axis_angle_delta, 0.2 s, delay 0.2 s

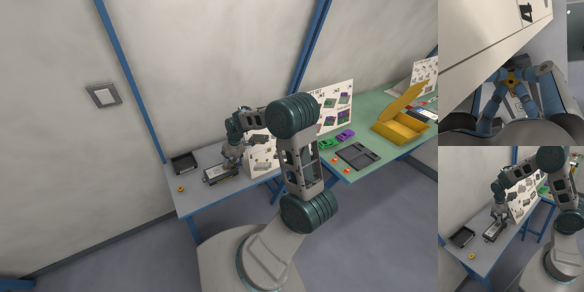R 502 -40 65, -1 0 -100, -62 78 0, 21, tips 0 -20 154, 20 0 155, 0 20 155, -20 0 155. Base. Camera 17 145 761, 66 -15 -74, -23 -97 0

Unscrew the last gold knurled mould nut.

position: 0.0 0.0 0.2; rotation: 0.00 -0.02 -1.00 10.8; gripper: 2.3; thumb: 0.0 -0.1 0.0; index: 0.1 0.0 0.0; middle: 0.0 0.1 0.0; ring: -0.1 0.0 0.0
base: 0.0 0.0 0.0
